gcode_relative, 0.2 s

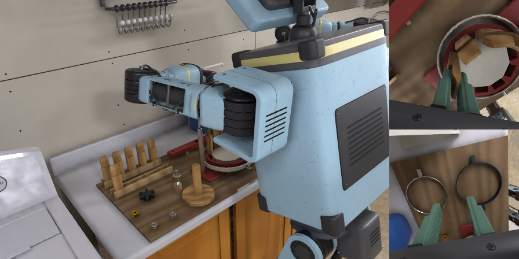R 397 -386 259, -1 1 -100, -100 -2 1, 38. L 411 32 153, 1 -1 -100, -81 -59 0, 10. Base. Camera -461 747 679, 73 -54 -42, -62 -78 -8

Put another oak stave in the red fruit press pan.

T2 G91 G1 X0.0 Y-0.1 Z-4.3 A0.0 B0.0 C0.0 S0.0
